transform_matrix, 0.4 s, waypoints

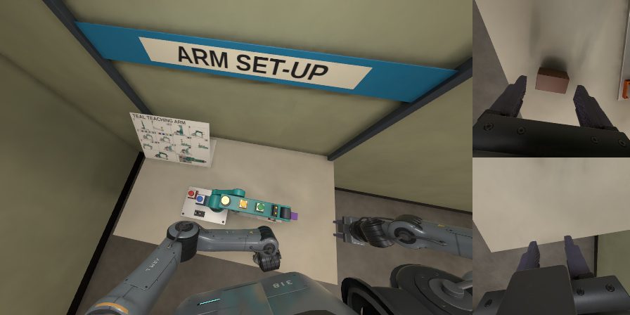R 90 -441 942, 0 0 -100, 93 -37 0, 42. L 59 -100 820, 0 0 -100, 74 -68 0, 75. Base. Camera 215 -11 1703, 36 -7 -93, -19 -98 0
right matrix: 0.371 0.928 0.001 0.090 0.928 -0.371 0.001 -0.441 0.001 0.001 -1.000 0.942; gripper: 0.042
left matrix: 0.677 0.736 0.004 0.059 0.736 -0.677 0.003 -0.100 0.005 0.001 -1.000 0.820; gripper: 0.075
base: 0.000 0.000 0.000

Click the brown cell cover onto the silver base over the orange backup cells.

right matrix: 0.371 0.928 0.002 0.090 0.928 -0.371 0.002 -0.440 0.002 0.001 -1.000 0.942
left matrix: 0.674 0.739 0.001 0.060 0.739 -0.674 -0.002 -0.102 -0.001 0.002 -1.000 0.785
